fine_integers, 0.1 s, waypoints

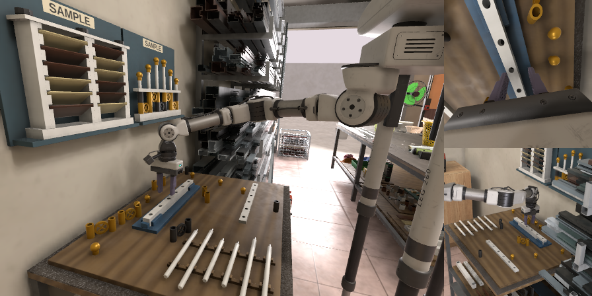R 842 -4 83, 1 6 -100, 100 -8 1, 42. Base. Camera 448 700 447, 24 -94 -24, -96 -26 4
84244,-377,8341,-22802,-21026,-803,4226,0,0,0

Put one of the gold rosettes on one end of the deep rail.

88022,5726,8336,-23936,-18161,-2958,3026,20,1,-1
